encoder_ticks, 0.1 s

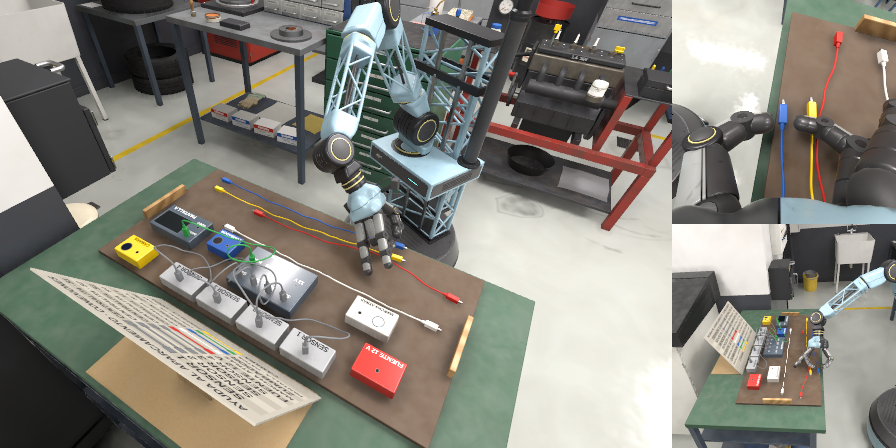R joints 4 29 38 103 36 55 -26, 554 448 30, -31 65 -70, 85 52 11, 23, tips 0 -24 157, 30 124 157, 0 22 160, -30 124 157. Torso joints 240. Base. Camera 1082 889 704, -44 -58 -68, -83 56 5
2094,2377,2479,3218,2453,2676,1758,23,0,-24,157,30,124,157,0,22,160,-30,124,157,240,0,0,2048

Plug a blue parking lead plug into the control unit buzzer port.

2094,2382,2479,3224,2453,2667,1752,23,0,-24,158,30,124,158,0,22,160,-30,124,157,240,0,0,2048
